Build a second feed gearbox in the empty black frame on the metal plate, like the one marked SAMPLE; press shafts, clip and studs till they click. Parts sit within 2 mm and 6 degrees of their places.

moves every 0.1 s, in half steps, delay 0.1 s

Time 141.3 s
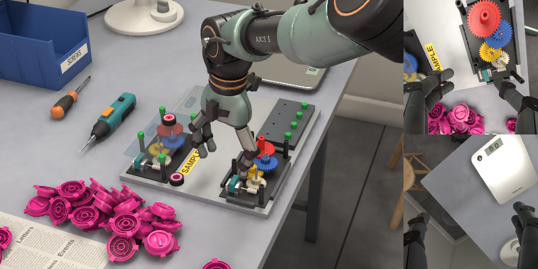C535 R549628601500600500417500444126t500425646i512574647m488574647e612545557 L499663467493600506570509429069t500549646i512463647m488463647e543568404

L492484556497572500500t500492500
L492492556497574500500
L492496553497574500500
L492498553497576500500
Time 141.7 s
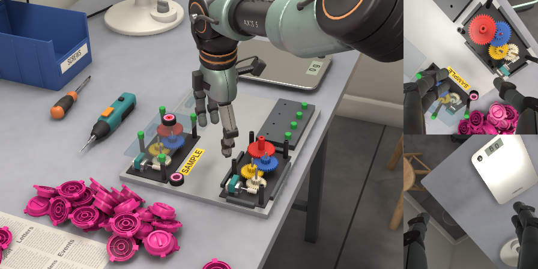C535 R550628601500600500417500444126t500425646i512574647m488574647e612545557 L497659478497600507528508404069t500544645i512458647m488459646e541573412

L494496552497574500500
L495496554498574501500
L493498555498574501500
L494498552497574502500
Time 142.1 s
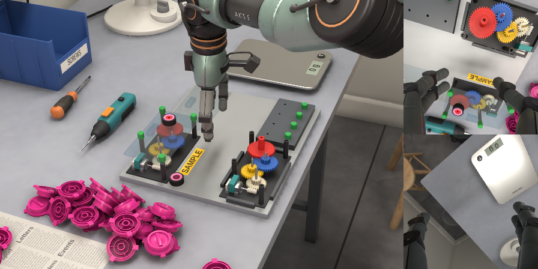C535 R549628601500600500417500444126t500425646i512574647m488574647e612545557 L495659489501600506476506403068t500544645i512458647m488459646e542579424

L493498555497574502500
L495498554497574502500
L493498555498574501500
L494496552500572503500
